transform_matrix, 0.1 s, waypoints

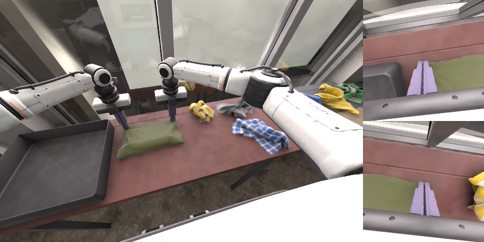R 564 -78 820, 0 1 -100, 0 -100 -1, 2. L 570 151 821, 0 -1 -100, 0 -100 1, 2. Base. Head -14 49. Camera 146 -19 1278, 64 -16 -75, -25 -97 0
right matrix: 1.000 -0.002 -0.004 0.564 -0.002 -1.000 0.006 -0.078 -0.004 -0.006 -1.000 0.820; gripper: 0.002
left matrix: 1.000 0.003 0.001 0.570 0.003 -1.000 -0.006 0.151 0.001 0.006 -1.000 0.821; gripper: 0.002
base: 0.000 0.000 0.000
head: -0.248 0.851

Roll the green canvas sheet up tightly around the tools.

right matrix: 1.000 -0.003 -0.004 0.564 -0.003 -1.000 0.006 -0.078 -0.004 -0.006 -1.000 0.819; gripper: 0.022
left matrix: 1.000 0.004 -0.004 0.570 0.004 -1.000 -0.001 0.151 -0.004 0.001 -1.000 0.820; gripper: 0.022
head: -0.260 0.844
